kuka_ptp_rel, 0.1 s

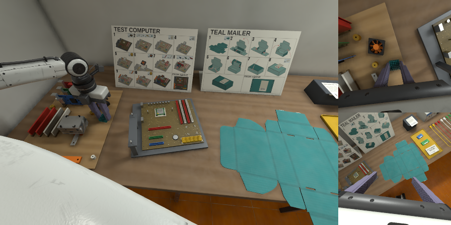R joints 120 57 -69 126 -72 107 -85, 369 -219 389, 42 3 -91, -34 -92 -19, 128. L joints 59 81 -74 101 82 -76 32, 390 458 26, 0 0 -100, 20 -98 0, 34. Torso joints 386. Base. Camera 141 31 531, 59 26 -77, 40 -92 0

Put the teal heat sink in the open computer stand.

L: PTP_REL {A1 0.15, A2 0.10, A3 0.15, A4 0.14, A5 0.10, A6 -0.28, A7 0.03}
L: GRIP(0.0)
